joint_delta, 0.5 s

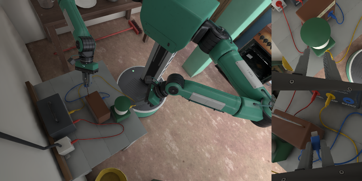R joints 82 48 -95 115 -119 49 63, 599 -113 141, 44 42 -80, 31 -90 -30, 16. L joints 99 60 -102 131 -107 53 7, 515 160 220, 40 -40 -82, -89 -38 -25, 29. Torso joints 691. Base. Camera 833 242 923, -44 -16 -88, -63 76 18

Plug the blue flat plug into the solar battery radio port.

R494420501528306721774484 L476643519531501470581500 T501 B500500500
